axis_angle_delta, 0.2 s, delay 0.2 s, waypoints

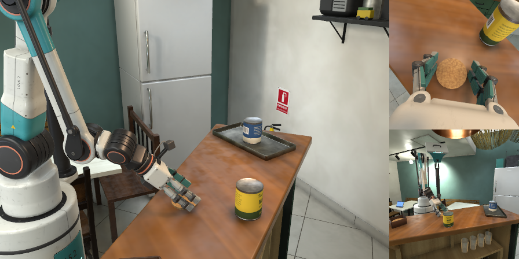R 464 148 27, 57 43 -71, 60 -80 0, 83. Camera 786 -704 594, -31 88 -37, 94 33 0

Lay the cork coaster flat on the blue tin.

position: 0.0 0.0 0.0; rotation: -0.97 0.02 0.24 0.4; gripper: 6.8
